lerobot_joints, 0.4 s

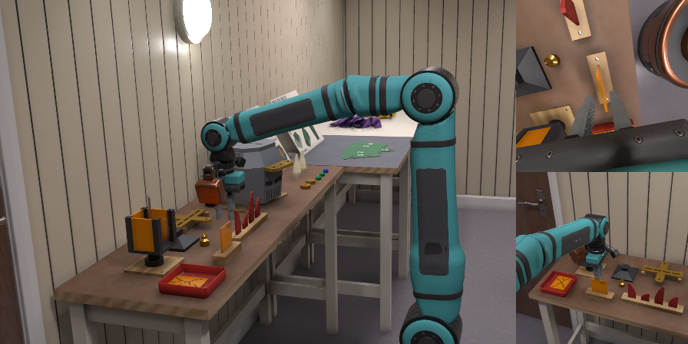R joints -11 -3 109 0 74 -92, 607 102 122, 0 0 -100, -97 -22 0, 24. Camera -378 1415 641, 54 -81 -24, -84 -54 -4
{"j1.pos": -10.7, "j2.pos": -3.0, "j3.pos": 109.2, "j4.pos": -0.1, "j5.pos": 73.6, "j6.pos": -92.3, "grip.pos": 22}

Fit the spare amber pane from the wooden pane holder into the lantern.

{"j1.pos": -10.8, "j2.pos": -2.4, "j3.pos": 111.8, "j4.pos": -0.1, "j5.pos": 70.3, "j6.pos": -92.2, "grip.pos": 22}
